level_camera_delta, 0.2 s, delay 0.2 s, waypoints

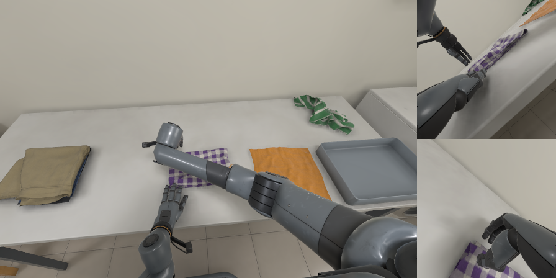R -152 632 492, 0 100 -5, -11 5 99, 33, tips 17 22 124, 26 72 125, 6 72 125, -15 72 121. L -129 723 249, -2 96 27, -1 27 -96, 28, tips 58 -103 74, 33 -143 96, 6 -153 101, -22 -145 97. Base. Head -7 49. Camera 1488, 0 75 66, 100 0 0

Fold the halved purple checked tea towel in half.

R496509499500500500501t500500500i500501500m500499500r500500500 L500502500498499500498t500499500i500500500m500504505r500500500 B500500500 E499500
